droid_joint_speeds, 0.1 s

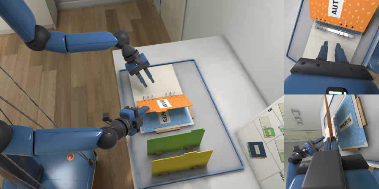R joints -16 10 62 80 -36 -25, 570 61 104, 54 76 -36, 11 -49 -87, 5. L joints 13 7 78 28 -61 88, 579 234 78, 50 -31 -81, -84 -39 -37, 26. Torso joints 830. Camera 602 -488 888, -5 63 -78, 100 4 -3

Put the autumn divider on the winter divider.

[0.00, 0.04, -0.19, 0.31, 0.04, -0.38, 1.00, 0.00, 0.00, 0.00, 0.00, 0.00, 0.00, 0.72, 0.000]
